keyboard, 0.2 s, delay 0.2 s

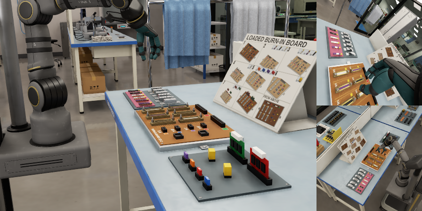R -36 158 1180, 0 100 0, 70 0 72, 26, tips 13 20 105, 18 58 106, 3 59 105. Base. Camera 1185, -1 26 96, 100 3 0

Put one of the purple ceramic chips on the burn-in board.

> a6 w48 q8 x9 thumb 0 -8 2 index 0 6 2 middle 0 2 1
